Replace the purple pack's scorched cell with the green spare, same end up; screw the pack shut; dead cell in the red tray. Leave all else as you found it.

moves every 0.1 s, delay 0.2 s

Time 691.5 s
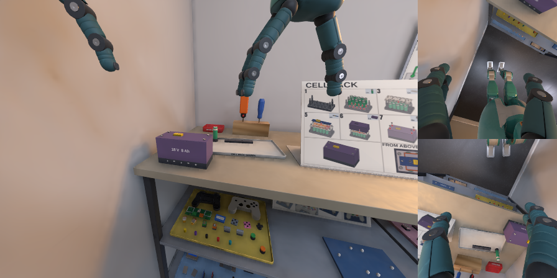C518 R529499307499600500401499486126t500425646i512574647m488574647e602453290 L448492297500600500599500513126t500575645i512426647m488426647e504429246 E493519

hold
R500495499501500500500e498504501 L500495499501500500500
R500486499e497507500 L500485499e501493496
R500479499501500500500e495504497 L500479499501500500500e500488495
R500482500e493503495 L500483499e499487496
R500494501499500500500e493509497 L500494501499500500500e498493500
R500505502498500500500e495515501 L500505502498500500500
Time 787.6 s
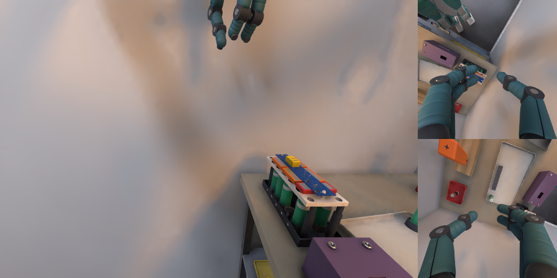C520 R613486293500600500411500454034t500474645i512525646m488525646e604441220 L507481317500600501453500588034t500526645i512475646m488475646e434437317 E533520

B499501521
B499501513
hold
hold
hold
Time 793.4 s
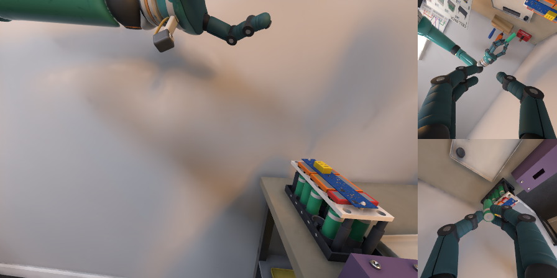C520 R581505289471588537423501437010t500486644i512513646m488513646e617454195 L515476306590511458532550581032t500525645i512476646m488476647e391470309 E533520

R459457498516489516500 L504498495489506480500
R459458499515490516500 L504499495489506482500
R458457499514491516500 L504499495490505484500
R458458499512491515500e500502504 L505498494492505486500
R459459499510492513500e499500508 L504498495493504489500
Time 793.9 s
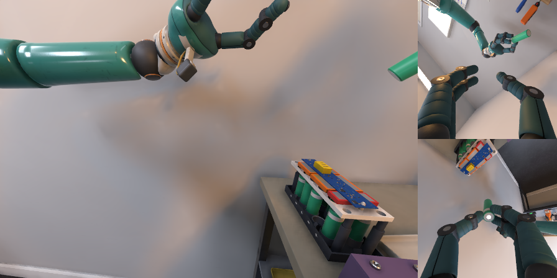C520 R558481288440562551436501423010t500486644i512513646m488513646e619456189 L517474303582471450557548566032t500525645i512476646m488476647e398496310 E533520

R463462499509493511500e499500510 L503499496495503493500
R470470499506495508500 L502499497498501496500
R478480500503497505500
R488487500502498503500
hold
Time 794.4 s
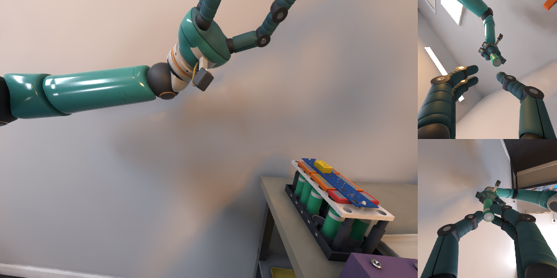C520 R540462288426544550444501417010t500486644i512513646m488513646e618454194 L518473302575458450566545561032t500525645i512476646m488476647e404505309 E533520

hold
hold
hold
Ri500487495m500484493
L505499498500501500500
L515498494
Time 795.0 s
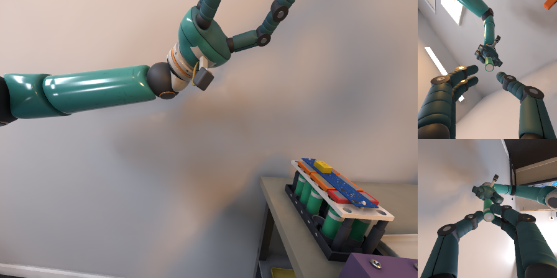C520 R539461288424542550445501416010t500486644i512513646m488513646e618455194 L518473302575458450566545561032t500525645i512476646m488476647e404505309 E533520

L521495491500501499500
L520492489
L513493491
L505496496
hold
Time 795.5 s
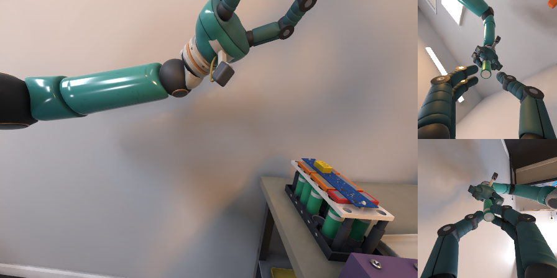C520 R539461288425543550445501416010t500486644i512513646m488513646e618455194 L526470298574457449567544560032t500525645i512476646m488476647e412507312 E533520

hold
hold
Lt500492500i500507500m500509500
Lt500488500i500511500m500512500
Lt500489500i500511500m500511500
Lt500495500i500504500m500506500
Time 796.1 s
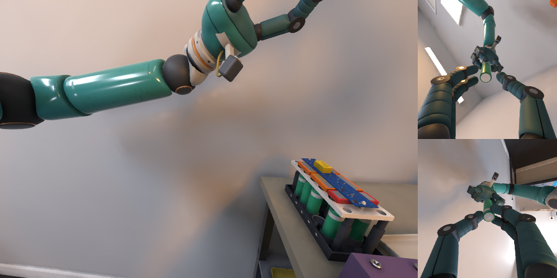C520 R539461288424543550445501416010t500486644i512513646m488513646e618455194 L527470297574457449567544560025t500521645i512479646m488480647e412507312 E533520

Lt500499500m500502499
Lt500489495i500507497m500509496
Lt500479489i500515493m500517492
Lt500480490i500515494m500516493
Li500514495m500515494
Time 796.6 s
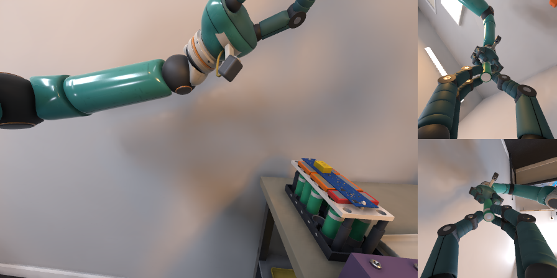C520 R539461288425543550445501416010t500486644i512513646m488513646e618455194 L527470297574457449567544560012t500514645i512485646m488486647e412507312 E533520

Lt500480490i500515494m500516493
Li500516494m500517493
L500501500t500479489i500516493
Lt500478489i500517493m500518492
hold
Rt500513494i500490496m500487494 Lt500477488i500518492m500519492
Rt500505498i500496499m500495498
R501499499t500499500i500501500m500501500
Rt500498500i500502500m500502500 Lt500476487i500519491m500520491
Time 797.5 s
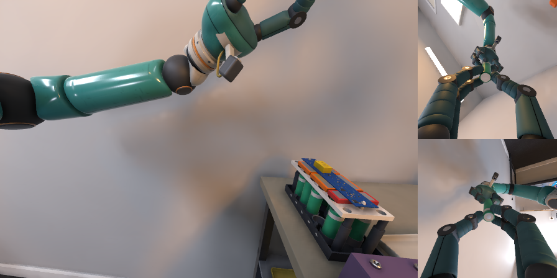C520 R539461288424543550445501416011t500485644i512513646m488514646e618455195 L527470297574457449567545560010t500513645i512486646m488487646e412507312 E533520

R501499499t500497500i500504500m500503500 Lt500475486i500520491m500521491
R501499499t500497500i500504500m500504500 Lt500474485i500521490m500522490
R501500499t500487500i500514500m500513500
R501500499t500480500i500521500m500520500
R502499498t500474500i500526500m500526500
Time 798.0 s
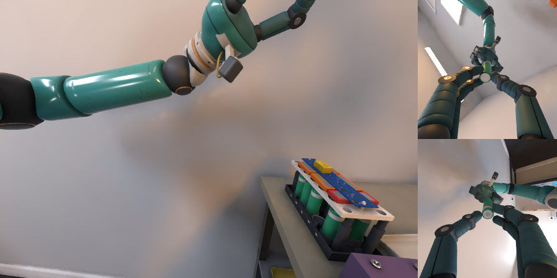C520 R539461287425542550445501416020t500481645i512518646m488518646e618455194 L527470297574457449567545560009t500513644i512486646m488487646e412507312 E533520

R507496495t500477500i500524500m500524500
R514495491500501499500
R522501490497505496500
R525512493493510492500e499486478
R520529504489516488500e496481491
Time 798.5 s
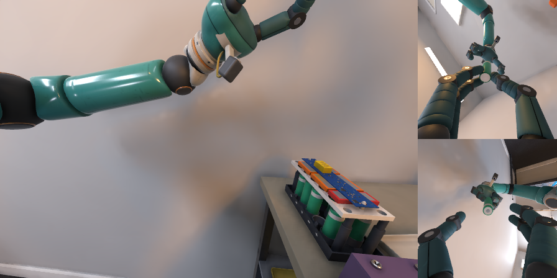C520 R544459285426544551444501417081t500451645i512548647m488548647e618455191 L527470297574457449567545560009t500513644i512486646m488487646e412507312 E533520

R511544515486520485500e494480509
R506549520483521484500e491480527
R504546520481522485500e488480538
R504543519480523487500e485482544
R504542519479523489500e481486550
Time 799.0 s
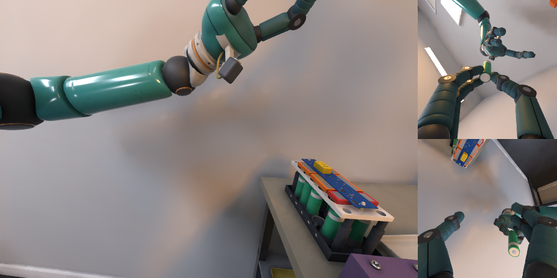C520 R552480290457572555421500439084t500449645i512550646m488550647e616446191 L527471297574457449567544560009t500513644i512486646m488487646e412507312 E533520

R504541519478523490500
R503544519477523492500
R503547520477523494500
R504549521477522496500
R504550519480520498500e470521547
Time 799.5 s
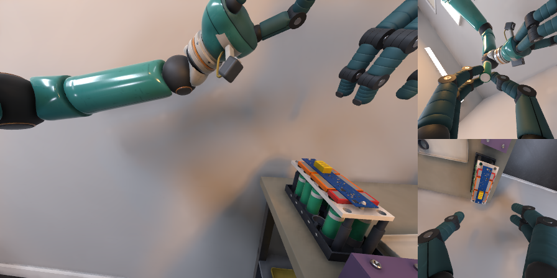C520 R555507301494596527402499482084t500449645i512550646m488550647e602442224 L527470297574457449567544560009t500513644i512486646m488487646e412507312 E533520

R503549516483516499500e473525538
R502539509489511500500e483523525
R501530503494506500500e492518513
R501515501
Li500522489
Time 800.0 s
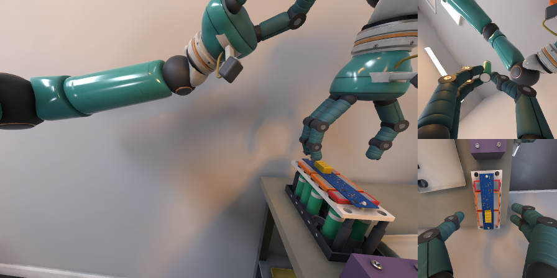C520 R557530307500600500400500508084t500449645i512550646m488550647e590454242 L527470297574457449567545560009t500513644i512486646m488487646e412507312 E533520

hold
hold
R499511502 L500500500
R497523505500499500500
R498529504
R499526502
